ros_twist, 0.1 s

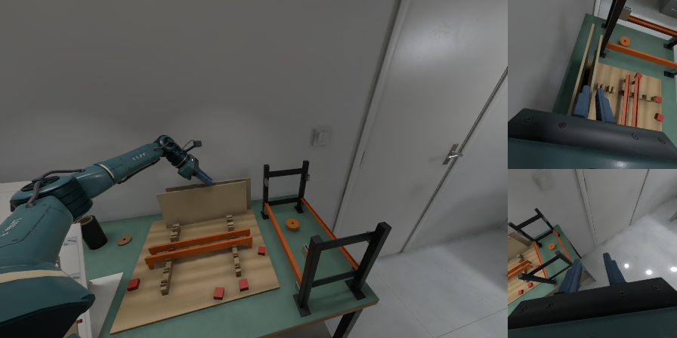R 406 -326 449, 75 14 -65, 21 -98 2, 40. L 587 437 217, 40 -50 -77, -78 -63 0, 13. Base. Head 23 27. Camera 114 36 572, 82 35 -45, 39 -92 0

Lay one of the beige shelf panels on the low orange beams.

right_twist: {linear: {x: 0.000, y: 0.000, z: 0.000}, angular: {x: 0.00, y: 0.00, z: 0.00}}
right_gripper: {position: 0.040}
left_twist: {linear: {x: 0.031, y: -0.046, z: -0.069}, angular: {x: 0.02, y: 0.01, z: -0.04}}
left_gripper: {position: 0.013}
cmd_vel: {linear: {x: 0.000, y: 0.000}, angular: {z: 0.00}}
head: {pan: 0.00, tilt: 0.00}
